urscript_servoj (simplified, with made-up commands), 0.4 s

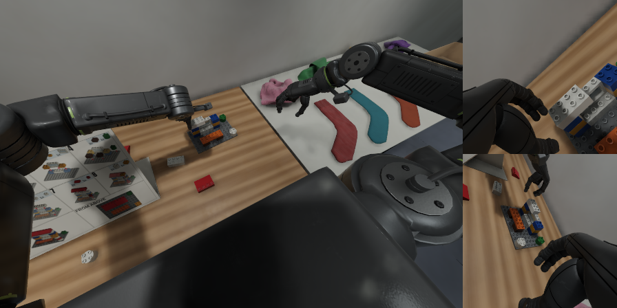R joints 84 106 -84 126 106 -55 -25, 366 -369 192, 0 0 -100, 76 65 0, 44, tips 13 11 104, 20 68 105, 5 68 105, -9 34 55, -18 32 50. L joints 94 8 -108 93 54 -72 95, 540 -61 115, 0 0 -100, -100 1 0, 33, tips 13 -17 105, 20 -61 106, 5 -63 106, -8 -34 56, -18 -33 50. Torso joints 665. Base. Camera 113 -32 558, 45 -22 -86, -45 -90 0
right: servoj([1.4725, 1.8477, -1.4737, 2.1985, 1.8544, -0.9572, -0.4386])
right: rq_move(115)
right: set_thumb([0.013, 0.011, 0.104])
right: set_index([0.020, 0.068, 0.105])
right: set_middle([0.005, 0.068, 0.105])
right: set_ring([-0.009, 0.034, 0.055])
right: set_little([-0.018, 0.032, 0.050])
left: servoj([1.6427, 0.1456, -1.8843, 1.6151, 0.9456, -1.2497, 1.6580])
left: rq_move(152)
left: set_thumb([0.013, -0.017, 0.105])
left: set_index([0.020, -0.061, 0.106])
left: set_middle([0.005, -0.063, 0.106])
left: set_ring([-0.008, -0.034, 0.056])
left: set_little([-0.018, -0.033, 0.050])
set_torso([0.665])
set_base([0.000, 0.000, 0.0000])

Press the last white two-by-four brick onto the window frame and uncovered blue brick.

right: servoj([1.4712, 1.8475, -1.4761, 2.1970, 1.8536, -0.9548, -0.4409])
right: set_thumb([0.013, 0.010, 0.104])
right: set_index([0.020, 0.069, 0.105])
right: set_little([-0.018, 0.032, 0.049])
left: servoj([1.6535, 0.4586, -1.9954, 2.0261, 0.7637, -1.1554, 1.6607])
left: rq_move(117)
left: set_thumb([0.013, -0.012, 0.105])
left: set_index([0.020, -0.068, 0.106])
left: set_middle([0.005, -0.067, 0.106])
set_base([0.000, 0.000, -0.0002])
